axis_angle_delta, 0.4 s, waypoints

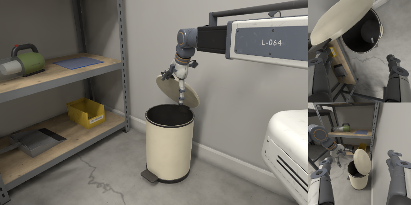R 637 100 727, 53 81 -26, 84 -54 3, 126, tips 0 -75 146, 12 74 147, -12 74 147. L 665 351 524, 40 12 -91, -86 -29 -42, 126, tips 0 75 146, 12 -75 146, -12 -74 147. Camera -188 524 851, 91 -10 -41, -11 -99 0

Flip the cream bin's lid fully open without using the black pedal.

right position: 0.0 0.1 0.0
left position: 5.6 -6.5 4.9; rotation: -0.36 0.23 -0.90 3.2; thumb: 0.0 0.0 0.0; index: 0.0 -0.1 -0.1
